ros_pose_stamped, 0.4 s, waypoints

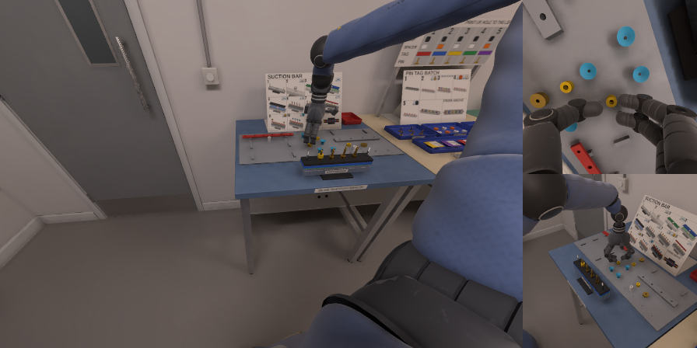R 679 -601 30, -1 -1 -100, -63 77 0, 20, tips 0 -22 159, 15 20 160, -15 20 160. Base. Camera 130 -47 428, 69 -36 -63, -47 -88 0
pose: {position: {x: 0.6792, y: -0.6010, z: 0.0302}, orientation: {x: 0.336, y: -0.942, z: 0.001, w: 0.004}}
gripper: {position: 0.0195}
thumb: {thumb_x: 0.0000, thumb_y: -0.0217, thumb_z: 0.1587}
index: {index_x: 0.0152, index_y: 0.0204, index_z: 0.1597}
middle: {middle_x: -0.0152, middle_y: 0.0203, middle_z: 0.1599}
base: {forward: 0.0000, left: 0.0000, turn_left: 0.000}

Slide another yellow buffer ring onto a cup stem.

pose: {position: {x: 0.6795, y: -0.6000, z: 0.0012}, orientation: {x: 0.336, y: -0.942, z: 0.002, w: 0.003}}
thumb: {thumb_x: 0.0000, thumb_y: -0.0226, thumb_z: 0.1585}
index: {index_x: 0.0152, index_y: 0.0199, index_z: 0.1596}
middle: {middle_x: -0.0152, middle_y: 0.0204, middle_z: 0.1598}
